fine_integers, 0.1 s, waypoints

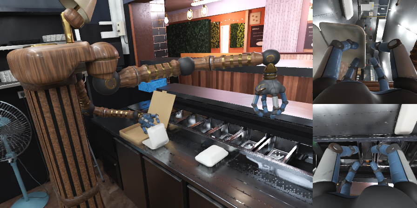R 725 -728 371, 1 -7 -100, 74 68 -4, 60, tips 0 -40 179, 39 0 179, 0 40 179, -40 0 179. L 487 -55 179, -14 -99 -3, 70 -12 71, 61, tips 0 40 179, 39 0 179, 0 -41 179, -40 0 179. Camera -311 -1097 791, 59 74 -32, 76 -64 -9
72508,-72823,37130,12471,28404,-900,5969,0,-3959,17893,3931,-22,17884,11,3970,17892,-3983,39,17901,48722,-5540,17931,15599,5193,-7120,6059,0,3959,17865,3931,-24,17937,-11,-4060,17861,-3976,1,17920

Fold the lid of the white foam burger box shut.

72502,-72829,37100,12474,28392,-1004,6044,0,-3939,17894,4022,5,17904,35,4007,17910,-3991,41,17896,48985,-4239,17759,15712,5277,-7160,5972,0,4017,17882,3963,-10,17943,-10,-3903,17870,-4015,-12,17919
